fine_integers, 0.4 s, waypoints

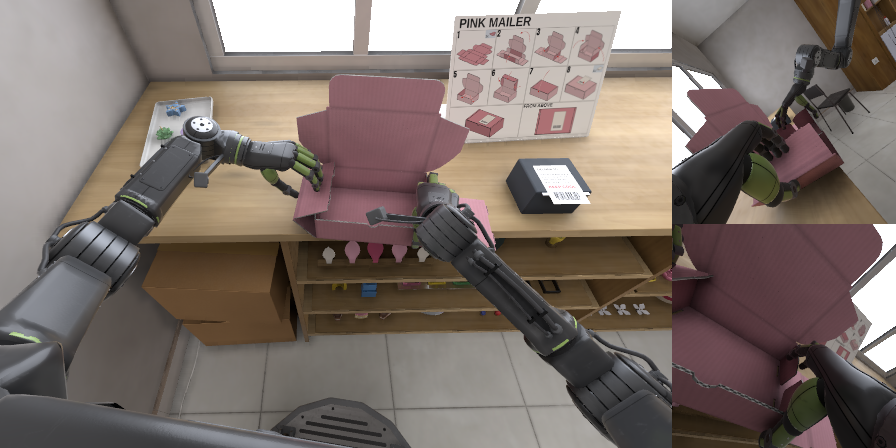R 526 -103 846, 27 -2 -96, 96 -8 27, 96, tips 15 -13 121, 21 110 120, 3 129 113, -12 110 120, -28 107 100. L 545 143 876, 2 -55 -83, -3 83 -55, 42, tips 15 -18 124, 21 -75 125, 4 -75 125, -13 -76 121, -28 -79 109. Base. Head 8 53. Camera 92 12 1369, 60 8 -80, 14 -99 0
52556,-10322,84576,21522,19849,2760,9600,1463,-1309,12086,2076,11022,12034,330,12870,11324,-1249,11003,11976,-2792,10685,9993,54469,14270,87647,-509,29949,-9070,4199,1506,-1811,12444,2097,-7483,12531,424,-7537,12503,-1264,-7643,12123,-2768,-7860,10950,0,0,0,1412,9241

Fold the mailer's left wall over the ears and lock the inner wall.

52387,-10387,83297,21876,20198,2164,9600,1505,-1309,12085,2079,11027,12030,449,11486,12020,-1259,11071,11993,-2796,10689,9990,54639,12259,88040,-563,30349,-7749,4249,1512,-1803,12433,2100,-7473,12531,426,-7624,12562,-1269,-7650,12109,-2765,-7795,10950,4,-4,2,1429,9219
